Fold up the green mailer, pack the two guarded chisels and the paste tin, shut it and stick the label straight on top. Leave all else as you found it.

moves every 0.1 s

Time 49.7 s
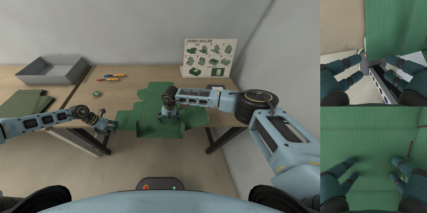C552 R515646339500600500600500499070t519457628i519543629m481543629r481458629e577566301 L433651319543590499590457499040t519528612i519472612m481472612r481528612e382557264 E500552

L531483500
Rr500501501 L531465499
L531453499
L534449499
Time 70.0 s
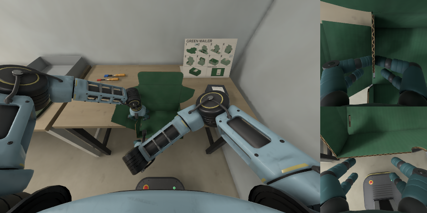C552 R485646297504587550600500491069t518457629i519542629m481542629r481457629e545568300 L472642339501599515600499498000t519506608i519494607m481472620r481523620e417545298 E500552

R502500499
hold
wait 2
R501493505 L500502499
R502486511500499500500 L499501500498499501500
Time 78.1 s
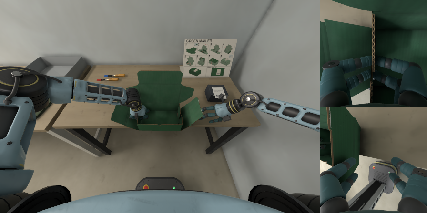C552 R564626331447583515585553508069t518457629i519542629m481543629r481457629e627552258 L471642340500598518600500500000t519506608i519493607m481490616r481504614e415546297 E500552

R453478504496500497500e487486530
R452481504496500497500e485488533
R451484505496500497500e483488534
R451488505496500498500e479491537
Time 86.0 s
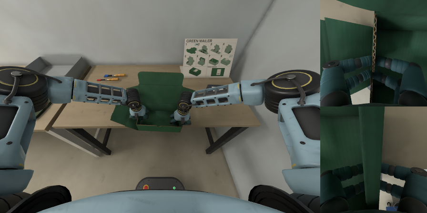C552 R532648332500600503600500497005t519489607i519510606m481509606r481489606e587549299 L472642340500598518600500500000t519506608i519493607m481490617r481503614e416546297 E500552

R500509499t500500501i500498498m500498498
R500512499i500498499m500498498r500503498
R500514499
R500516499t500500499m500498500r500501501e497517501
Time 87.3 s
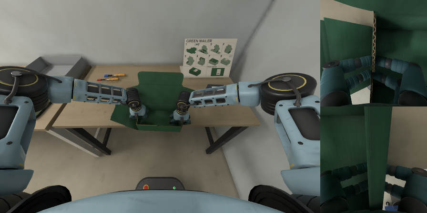C552 R532648334504600502600496497008t519487607i519511606m481511606r481488606e586552301 L472641341500598518600500500000t519506608i519493607m481490617r481503614e416546298 E500552

R500502499t500495500i500505500m500505500r500495500
R500500499t500491502i500510502m500511502r500491502
R500499499t500493502m500509502r500491503
Ri500506502r500494502
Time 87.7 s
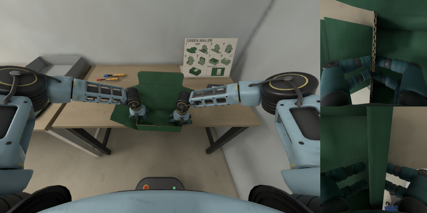C552 R532647333504600502600496497025t519479608i519520608m481520608r481479608e586551300 L472641340500598518600500500000t519506608i519493607m481490617r481503614e416546297 E500552

R499499498500500500500r500498502
R498499497500500501500i500502501m500501501
R497498497500500502500m500501501
R497498496500501503500
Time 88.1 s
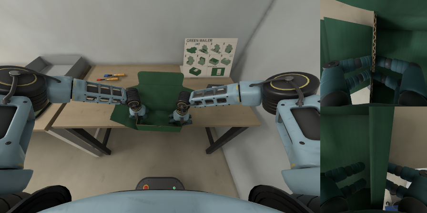C552 R532647332503600502600497497027t519478609i519522609m481522609r481478609e587551299 L472641340500598518600500500000t519506608i519493607m481490617r481503614e416546297 E500552

R496498496
R496498496501501503500
hold
hold
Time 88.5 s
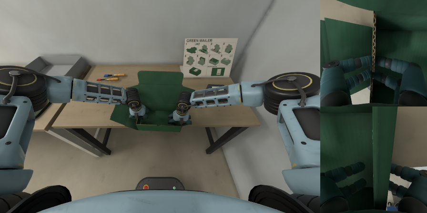C552 R531647331500600503600500496028t519478609i519522609m481522609r481478609e588551299 L472641340500598518600500500000t519506608i519493607m481490617r481503614e416546297 E500552

R500499499
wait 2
R498500500500500501500t500504500i500495500m500495500r500505500
R497500501500500502500
R497500501500500503500t500504500m500495500r500505500
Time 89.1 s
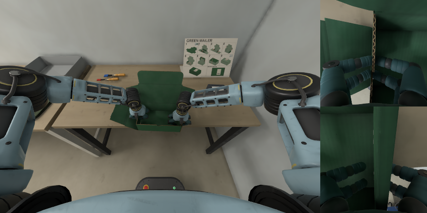C552 R530646331499600503600501496022t519481609i519519609m481519609r481481609e588551299 L472641340500598518600500500000t519506608i519493607m481490617r481503614e416546297 E500552

R499500500500500504500t500504500i500495500m500500501r500505500
R501500500500500504500t500504501i500501501m500501500r500505500
R502500499500500504500t500504501i500501500r500505500
R502500499500500503500t500505501r500505500
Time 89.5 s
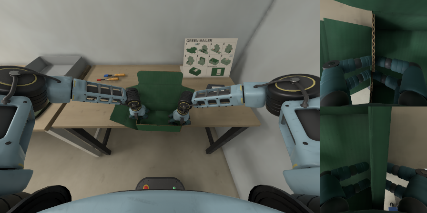C552 R530646332496600503600504496017t519485609i519518609m481519610r481486609e590551298 L472641340500598518600500500000t519506608i519493607m481490617r481503614e416546297 E500552

R502500499500500503500t500505500r500505500
R502500499501500504500t500505500r500505500
R502500499501500504500t500506500r500505500
R502501499500500504500t500505500r500505500
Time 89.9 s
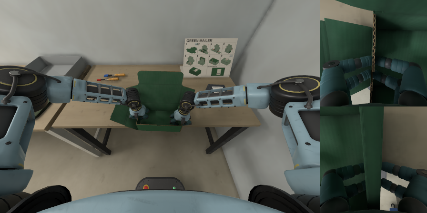C552 R531647332491600503600509496011t519492610i519519609m481519609r481492609e592552297 L472641340500598518600500500000t519506608i519493607m481490617r481503614e416546297 E500552

R502501499500500504500t500501499i500497499m500497499r500502499
R502501499t500504495i500490494m500490494r500507493
R502500499500500503500t500507492i500484489m500484489r500512488
R502500499t500509492i500484488m500483488r500514487
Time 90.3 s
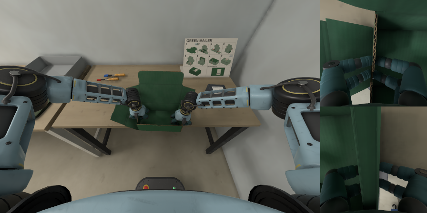C552 R531647332488599503599512496004t519494607i519515607m481515607r481495608e594552296 L472641340500598518600500500000t519506608i519493607m481490617r481503614e416546297 E500552

Rt500508493i500486490m500486490
R501499499501499501500
hold
hold
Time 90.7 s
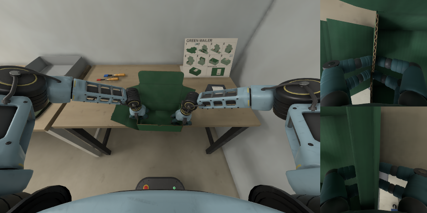C552 R531647332487599503599513496003t519495607i519514607m481514607r481495608e594552296 L472641340500598518600500500000t519506608i519493607m481490617r481503614e416546297 E500552

hold
Lt500494496i500509493m500506497r500494496
Lt500501500i500501500m500500499r500500499
L500499499t500502500i500498500m500498500r500502500
Lt500504499i500496499m500496499r500504499
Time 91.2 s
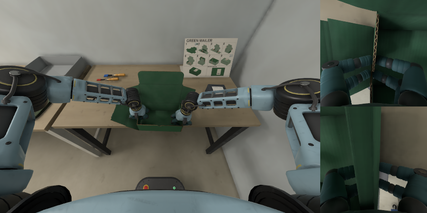C552 R531647332487599503599513496003t519495607i519514607m481514607r481495608e595552296 L472641340500598518600500500001t519508609i519491608m481488617r481505615e416546297 E500552

Lt500508499i500491499m500490496r500513497
Lt500509500i500490500m500493494r500512496
Lt500504500i500494501m500498494r500507496
Lt500500501i500500502m500503496
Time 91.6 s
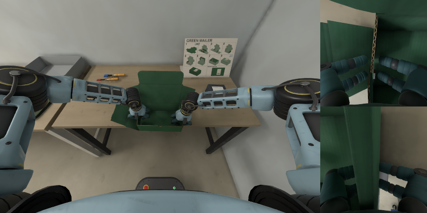C552 R531647332487599503599514496003t519495607i519514607m481514607r481495607e595552296 L472641340500598518600500500016t519516609i519483608m481482611r481516611e416546297 E500552

Lr500499498
Lm500503499
Lm500502499
hold
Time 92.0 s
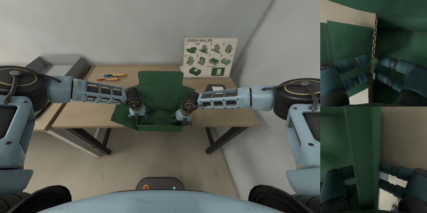C552 R531647332487599503599514496003t519495607i519514607m481514607r481495607e595552296 L472641340500598518600500500013t519514609i519485609m481485610r481515609e416546297 E500552

hold
hold
hold
L500499498
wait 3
R500499499500500497500t500506495i500489492m500488492r500512489
R500499500500499493500t500504497i500491494m500491494r500509491
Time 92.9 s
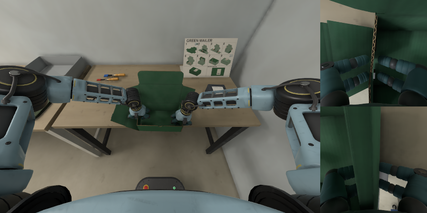C552 R531647332487599503599513496003t519494607i519514607m481514607r481495607e594552296 L472641340500598518600500500013t519514609i519485609m481485610r481515609e415546297 E500552

R500501500500499490500t500503498i500494496m500493496r500508493
R501503500500499490500t500502499i500495497m500495497r500506495
R501506499500499492500i500496498m500496497r500506495
R501509499t500501500i500497498m500496497r500505496
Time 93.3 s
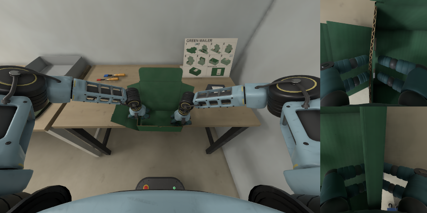C552 R532648332496600503600504498005t519494608i519515608m481515608r481494608e590552298 L472641340500598518600500500013t519514609i519485609m481485609r481515609e416546297 E500552

R501511499500500497500
R500514499i500497498m500497498r500505496
R500516499t500502499m500497498r500504497
R500518499
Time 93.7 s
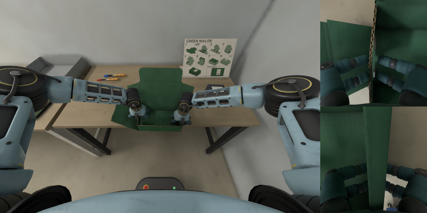C552 R532648333497600503600503498005t519494608i519515607m481515608r481494607e589553300 L472641340500598518600500500013t519514609i519485609m481485609r481515609e416546299 E500552

hold
Rt500501499r500503498
hold
hold
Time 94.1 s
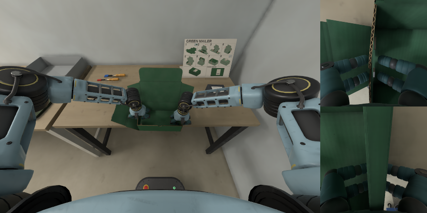C552 R532648334497600503600503498005t519494607i519515607m481515607r481494607e589553300 L472641341500598518600500500013t519514609i519485609m481485609r481515609e416546299 E500552

Lt500495500i500505500m500505500r500495500
hold
Lt500495500i500505500m500505500r500495500
Lt500495500i500505500m500505500r500495500
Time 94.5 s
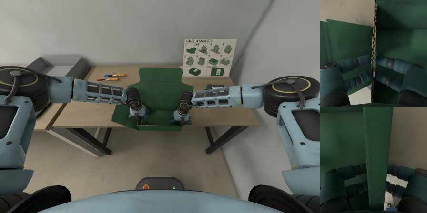C552 R532648334497600503600503498005t519494607i519515607m481515607r481494607e589553300 L472641341500598518600500500004t519510609i519489609m481489610r481511609e416546299 E500552

Lt500495500i500505500m500505500r500495500
Lt500496500i500503500m500505500r500495500
Lt500499498i500502498m500502498r500498498
Lt500498496i500505495m500504495r500496495
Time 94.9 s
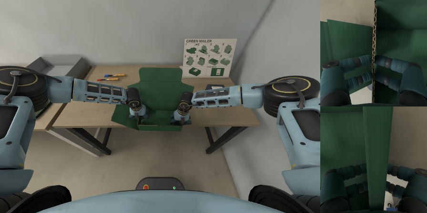C552 R532648334497600503600503498005t519494607i519515607m481515607r481494607e589553300 L472640341500598518600500500000t519507610i519491610m481492610r481508610e416546299 E500552

Lt500497496i500507494m500506494r500494494
hold
L500500501r500495496
Li500505496m500505496
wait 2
L500500502
L500500503
hold
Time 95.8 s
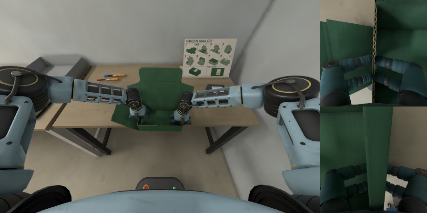C552 R532648334497600503600503498005t519494607i519515607m481515607r481494607e589553300 L472641341500598518600500500000t519507608i519492609m481493609r481507608e416546299 E500552

L500500503
hold
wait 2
R501515499 L500502501
R501513499 L500504501
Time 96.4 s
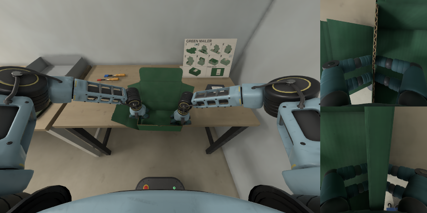C552 R532648334497600503600503498005t519494607i519515607m481515607r481494607e589553300 L472641341500598518600500500000t519507608i519492609m481493609r481507608e416546299 E500552

R501511499 L500506501
R500509499 L500507501
R500507499 L500509501
R500506499 L500510501
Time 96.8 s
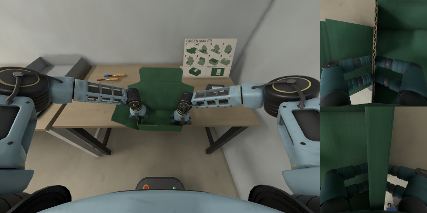C552 R532648333498600503600502497005t519493607i519515607m481515607r481494608e589553300 L472642341500598519600500500000t519506607i519493607m481493607r481507607e416547299 E500552

hold
R500505500 L499509500
hold
hold
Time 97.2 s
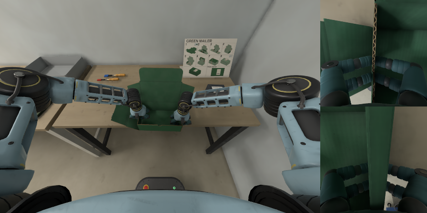C552 R532648333498600503600502497006t519493607i519515607m481515607r481494608e589553300 L472642341500598519600500500000t519506606i519492606m481493607r481507607e416547299 E500552

Lt500498500m500497502r500503502
Li500504499m500502501r500498501
Lm500502501r500498501
Lm500502501r500498501
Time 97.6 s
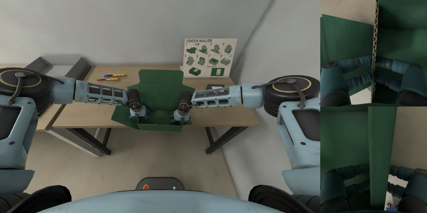C552 R532648333498600503600502497006t519493607i519515607m481515607r481493608e589553300 L472643341500598519600500500000t519506607i519492607m481492609r481508608e416547299 E500552

R500506499 L499504501m500502501r500498501
hold
Lm500502501r500498501
hold
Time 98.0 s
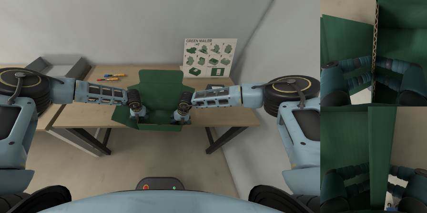C552 R532648333498600503600502497006t519493607i519515607m481515607r481493608e589553300 L472643341500598519600500500000t519506607i519492607m481492610r481508610e416547299 E500552

hold
R500505499t500503498i500494497m500495497r500507495 L499504501t500499500i500502499m500501500r500499500
R500504499t500505497i500491495m500492495r500510493 L499503501t500500499i500500499m500500499r500500499
Rt500505496m500491494r500510492 L499502501t500502500i500498500m500498499r500502499
L499498500t500504500i500496500m500495499r500505499
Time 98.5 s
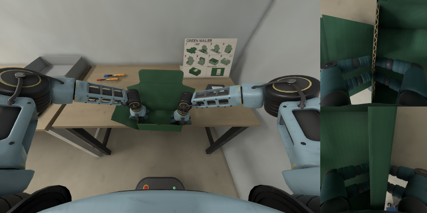C552 R532648333498600503600502497004t519494607i519514607m481514607r481494608e589552299 L472643341500598518600500500001t519508607i519491607m481491610r481509610e416547298 E500552

L499482498t500511501i500489501m500488499r500512499
L498464496t500521504i500479506m500480502r500520502
L495451494t500528516i500469521m500470516r500530516
L491447494500500499500t500525520i500477520m500475519r500525519e481470486
